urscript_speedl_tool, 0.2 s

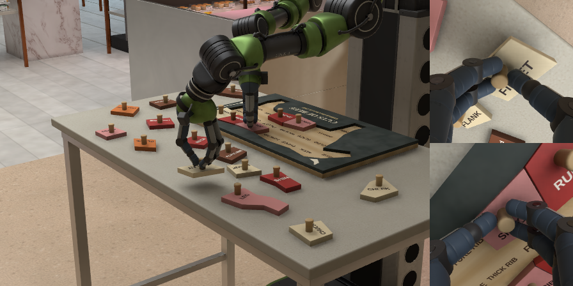R 84 579 1777, 1 100 10, 7 -10 99, 9, tips 0 -13 145, 12 13 147, -12 14 147. L -39 559 1444, 7 100 -4, -90 8 42, 6, tips 0 14 146, 12 -8 147, -12 -11 147. Base. Camera 1475, -1 34 94, 100 2 0

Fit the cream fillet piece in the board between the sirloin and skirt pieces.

speedl(in_tool([-0.003, 0.007, -0.069, 0.00, 0.00, 0.00]), a=5) # right
rq_move(211) # right
set_thumb([0.000, -0.014, 0.000]) # right
set_index([0.000, 0.024, 0.000]) # right
set_middle([0.000, 0.020, 0.000]) # right
speedl(in_tool([-0.157, -0.003, -0.101, 0.03, 0.06, 0.59]), a=5) # left
rq_move(255) # left
set_thumb([0.000, -0.013, -0.006]) # left
set_index([0.000, -0.001, 0.001]) # left
set_middle([0.000, 0.011, -0.006]) # left
set_base([0.000, 0.000, 0.00])
